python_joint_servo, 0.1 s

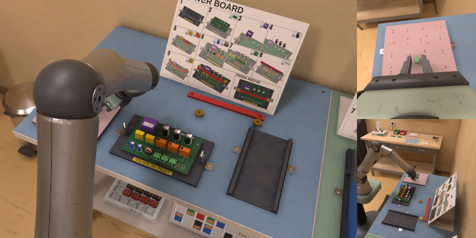R joints -17 26 -8 106 60 58 61, 519 247 48, -2 70 -71, 100 2 -1, 26. Torso joints 411. Base. Camera -12 -209 760, 61 22 -76, 40 -91 6
arm.servo_j([-0.296, 0.458, -0.139, 1.856, 1.046, 1.019, 1.057])
arm.gripper.move(0.026)
torso.move(0.411)
base.move(0.000, 0.000, 0.000)

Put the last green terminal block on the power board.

arm.servo_j([-0.285, 0.479, -0.132, 1.856, 1.058, 1.022, 1.029])
